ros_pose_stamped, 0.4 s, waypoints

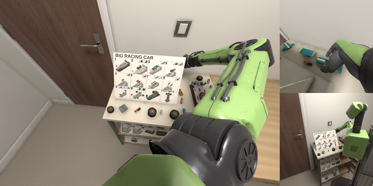R 454 -599 80, 26 52 -81, 80 -59 -12, 27, tips 15 18 125, 15 76 125, 6 44 74, -10 40 66. Base. Head -38 52. Camera 109 -46 599, 48 -38 -79, -61 -79 0
pose: {position: {x: 0.4542, y: -0.5986, z: 0.0800}, orientation: {x: -0.858, y: -0.413, z: -0.241, w: 0.186}}
gripper: {position: 0.0272}
thumb: {thumb_x: 0.0153, thumb_y: 0.0178, thumb_z: 0.1246}
index: {index_x: 0.0151, index_y: 0.0763, index_z: 0.1254}
middle: {middle_x: 0.0063, middle_y: 0.0437, middle_z: 0.0737}
ring: {ring_x: -0.0099, ring_y: 0.0400, ring_z: 0.0661}
base: {forward: 0.0000, left: 0.0000, turn_left: 0.000}
head: {pan: -0.662, tilt: 0.909}

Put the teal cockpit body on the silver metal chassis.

pose: {position: {x: 0.4690, y: -0.6073, z: 0.0771}, orientation: {x: -0.859, y: -0.464, z: -0.190, w: 0.104}}
gripper: {position: 0.0266}
thumb: {thumb_x: 0.0152, thumb_y: 0.0182, thumb_z: 0.1246}
index: {index_x: 0.0150, index_y: 0.0759, index_z: 0.1254}
middle: {middle_x: 0.0063, middle_y: 0.0437, middle_z: 0.0738}
ring: {ring_x: -0.0099, ring_y: 0.0400, ring_z: 0.0662}
